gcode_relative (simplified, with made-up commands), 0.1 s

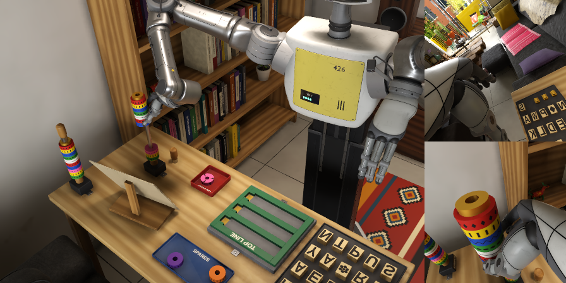R 391 -576 1090, 54 -45 -71, -66 -75 -4, 27, tips 13 19 134, 17 77 136, 7 48 68, -11 46 60. L 499 247 1339, 0 0 -100, -100 0 0, 104, tips 9 10 133, 25 -112 135, 6 -113 135, -11 -113 131. Base. Camera 1267 375 1990, -62 -46 -63, -55 83 -7

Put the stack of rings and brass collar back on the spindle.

T1 G91 G1 X-7.8 Y-4.8 Z0.1 A0.0 B0.0 C0.0 S11.5
T2 G91 G1 X-0.3 Y0.0 Z0.1
